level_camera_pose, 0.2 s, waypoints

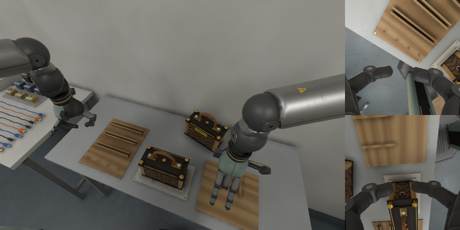R 177 539 209, 0 100 0, -35 0 -94, 24, tips 0 -22 129, 23 98 133, 0 20 130, -23 103 129. L -360 506 385, 0 100 0, 98 0 18, 25, tips 0 22 129, 23 -98 133, 0 -21 131, -23 -103 129. Base. Camera 758, 0 75 66, 100 0 0
R544635302500600500465500406024t500500500i500500500m500500500r500500500 L410626346500600500598500518025t500500500i500500500m500500500r500500500 B500500500

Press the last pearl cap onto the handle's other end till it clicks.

done
